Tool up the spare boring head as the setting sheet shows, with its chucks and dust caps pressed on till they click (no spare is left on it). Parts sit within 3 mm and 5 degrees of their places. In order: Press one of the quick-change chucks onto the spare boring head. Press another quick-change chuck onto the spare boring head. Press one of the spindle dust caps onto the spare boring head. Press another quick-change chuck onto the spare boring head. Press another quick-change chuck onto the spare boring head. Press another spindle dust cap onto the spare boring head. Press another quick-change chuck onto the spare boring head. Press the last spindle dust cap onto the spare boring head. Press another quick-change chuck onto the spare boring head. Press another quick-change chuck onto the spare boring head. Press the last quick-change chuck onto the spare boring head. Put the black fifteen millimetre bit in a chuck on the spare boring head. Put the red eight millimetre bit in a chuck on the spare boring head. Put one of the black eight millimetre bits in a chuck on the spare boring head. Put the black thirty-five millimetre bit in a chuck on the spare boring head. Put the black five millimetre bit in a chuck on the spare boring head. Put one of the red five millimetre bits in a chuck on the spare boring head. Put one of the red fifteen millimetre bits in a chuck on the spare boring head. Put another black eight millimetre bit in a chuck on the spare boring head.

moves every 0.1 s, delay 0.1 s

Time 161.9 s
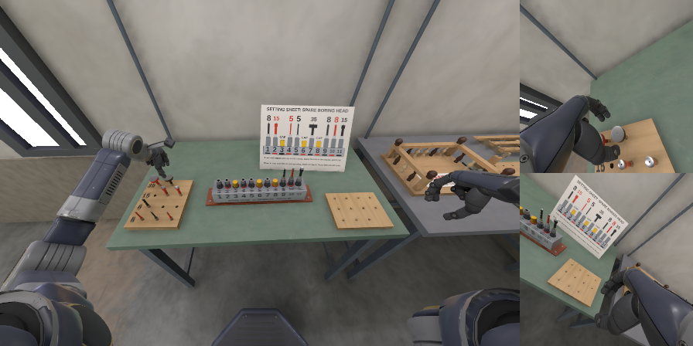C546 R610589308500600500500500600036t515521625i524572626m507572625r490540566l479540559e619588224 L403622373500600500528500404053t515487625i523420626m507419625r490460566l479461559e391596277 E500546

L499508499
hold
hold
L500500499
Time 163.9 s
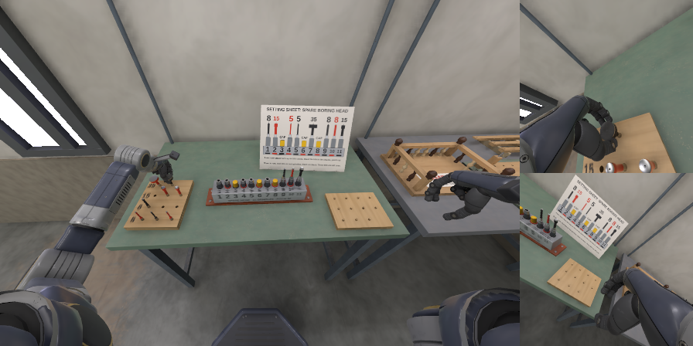C546 R610589308500600500500500600036t515521625i524572626m507572625r490540566l479540559e619588224 L403634374500600500528500404028t515475624i524433626m506431625r490460562l479460556e393602274 E500546

Lr500500497l500500498
L499498499
L500492499r500499497l500499498
L500484499
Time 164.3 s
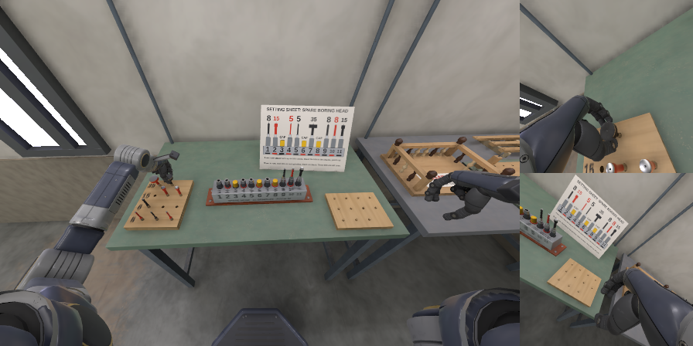C546 R610589308500600500500500600036t515521625i524572626m507572625r490540566l479540559e619588224 L403633374500600500528500404028t516476624i524433626m506432625r490460559l479460553e393602274 E500546

L500474499
L500464499t500489498r499499499l500499499
L500456499
L503453498e492475512
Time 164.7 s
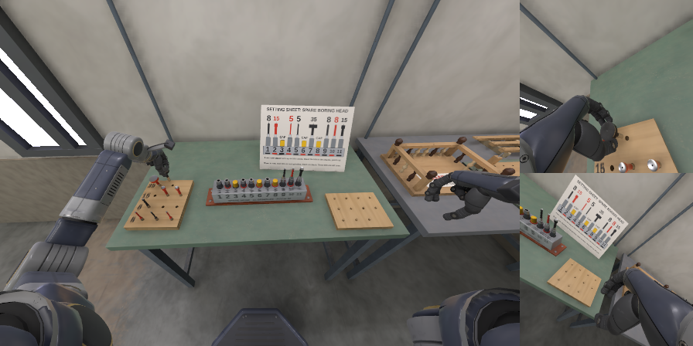C546 R610589308500600500500500600036t515521625i524572626m507572625r490540566l479540559e619588224 L403621374500600500528500404028t515476624i524433626m506432625r490458557l478459552e392597276 E500546

L512455497500502500500r500499499e494475513
L523460497500503500500e500479515
L535472496500504500500e505486516
L544485495500504500500e509494515
